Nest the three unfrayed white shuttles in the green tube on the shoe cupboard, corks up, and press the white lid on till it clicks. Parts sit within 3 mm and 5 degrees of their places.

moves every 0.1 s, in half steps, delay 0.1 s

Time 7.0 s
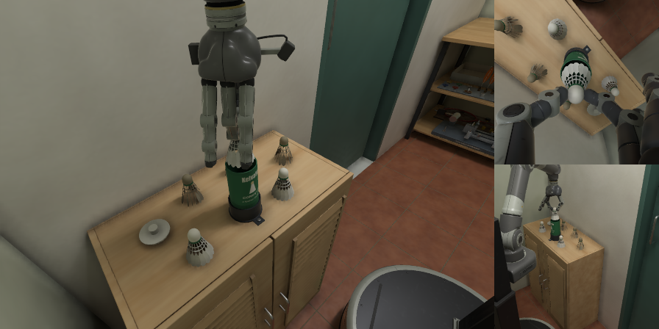C540 R492564358500600500487500401020t500476676i530600675m500519678r470600675e582461333

R501514502
R501526502
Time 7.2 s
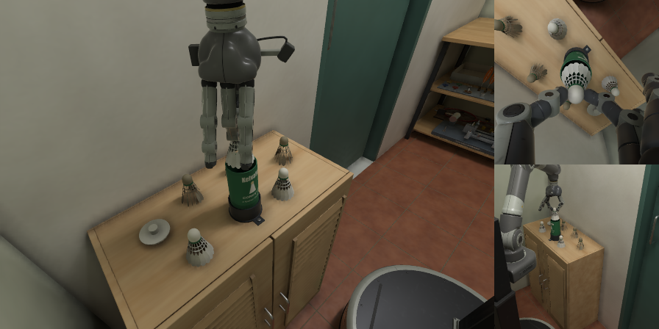C540 R492565358500600500487500401020t500476676i530600675m500519678r470600675e581461333

R501538502
R500550500e483510496
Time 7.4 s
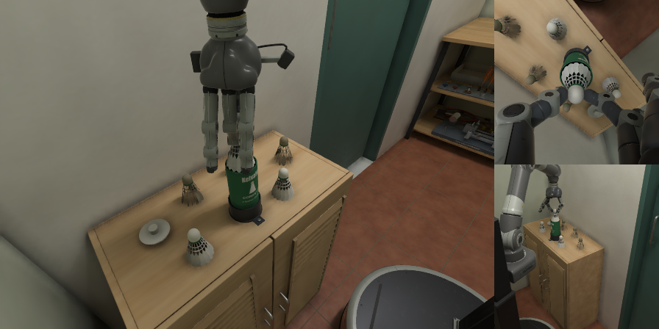C540 R492570358500600500487500401020t500476676i530600675m500519678r470600675e580462334

R500562500
R502562499
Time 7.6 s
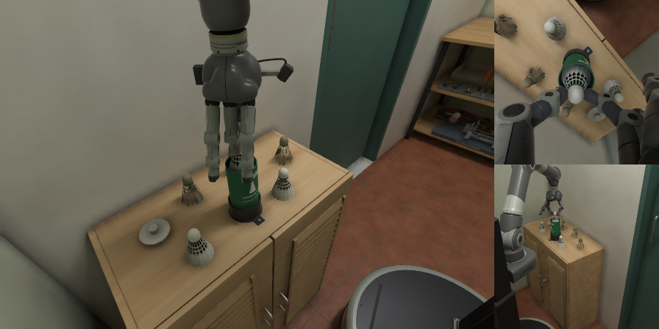C540 R492577358500600500487500401020t500476676i530600675m500519678r470600675e577464333

R501548502
R501526502
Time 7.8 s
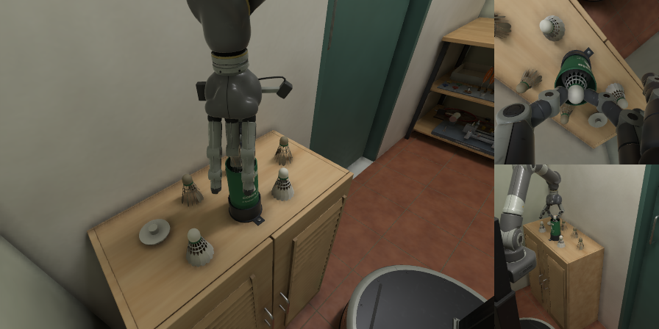C540 R492582358500600500487500401020t500476676i530600675m500519678r470600675e575466334

hold
R500500500
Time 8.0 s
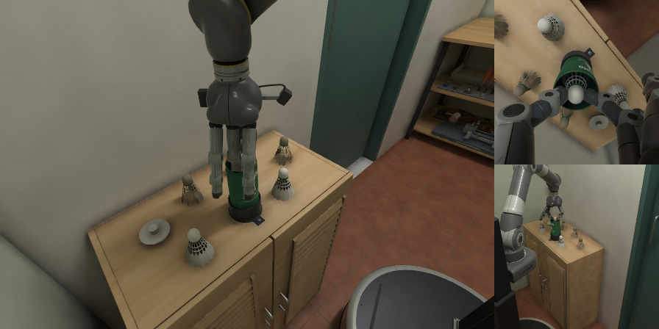C540 R492584358500600500487500401020t500476676i530600675m500519678r470600675e575466334

hold
Rt500509497
R500500500t500504499m500493498
R500502500t500499500m500501500
R500504500t500498500m500502500
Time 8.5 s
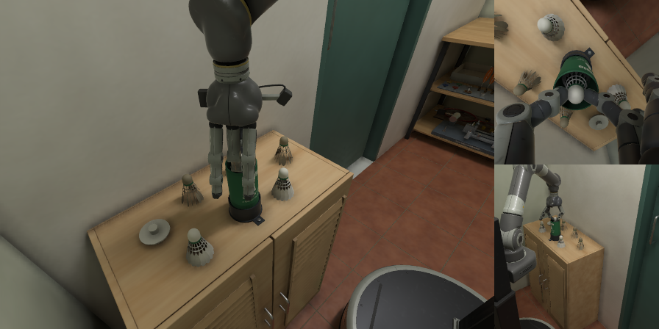C540 R492584358500600500487500401020t500476676i530600675m500520678r470600675e575466334

Rt500497500m500503500
R501496502t500496500m500503500
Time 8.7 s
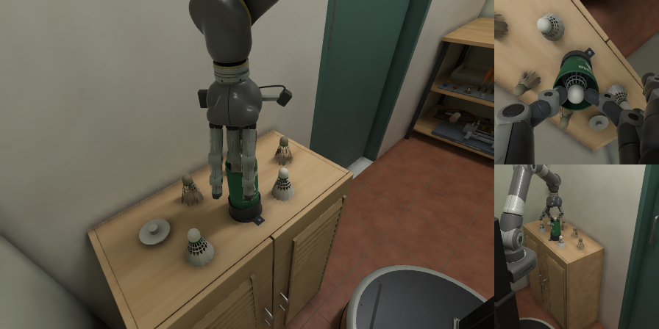C540 R492584358500600500487500401023t500475676i530600675m500522678r470600675e575466334

R501490502t500491500i500508495m500510500r500508495
R508480503500498500500t500488500i500514491m500513500r500514491
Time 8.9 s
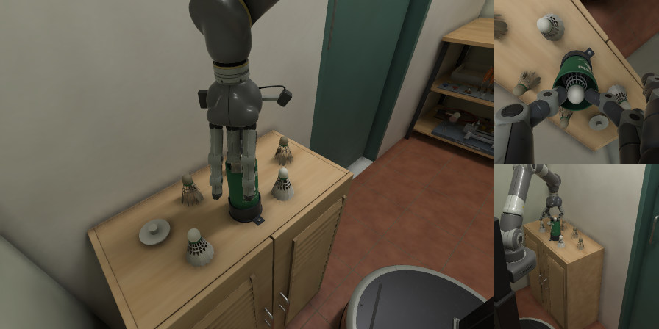C540 R492583358500600500487500401027t500473676i530600675m500523678r470600675e575466334

R518468508i500519487m500510500r500519487
R541472520500496500500t500495500i500515490r500515490
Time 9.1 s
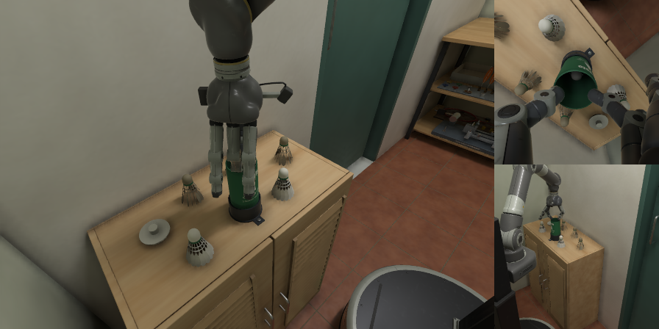C540 R493582358500600500488500401038t500468676i530606671m500529678r470606671e576465334

R566492533500494500500t500499500i500512491r500512491
R577516540500494500500
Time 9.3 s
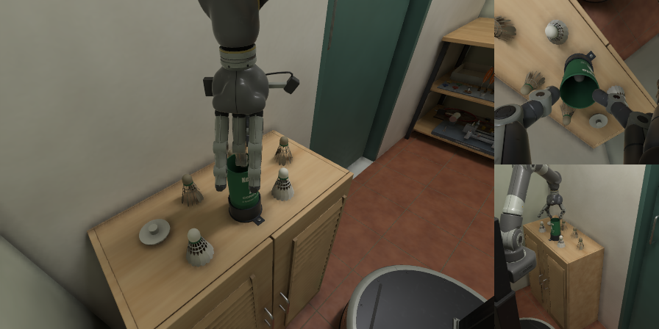C540 R497578360500600500489500401048t500463676i530618663m500534678r470618663e580462335

R574536539500494500500i500504497r500504497
R562550531499494498500
